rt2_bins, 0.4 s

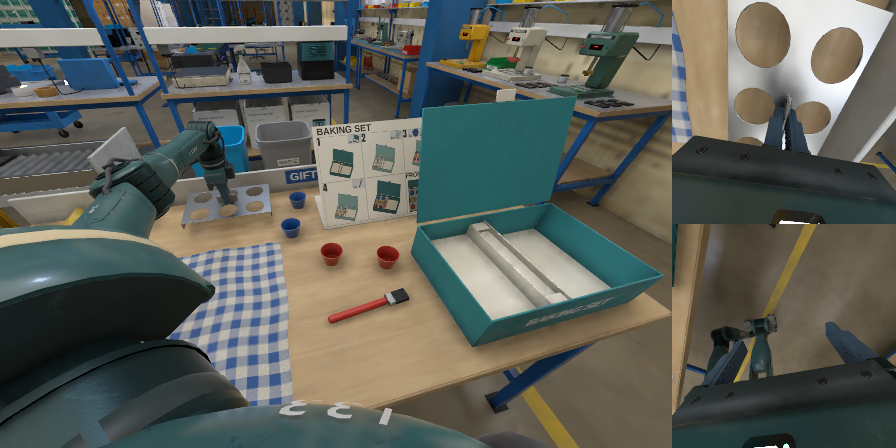R 321 -329 204, 1 0 -100, 0 -100 0, 110. L 442 694 70, 6 5 -100, 66 75 7, 6. Base. Head 34 40. Camera 99 48 512, 63 43 -64, 56 -83 0

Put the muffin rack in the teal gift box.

0 128 128 128 128 128 128 0 118 106 165 123 133 128 255 128 128 128 128 128
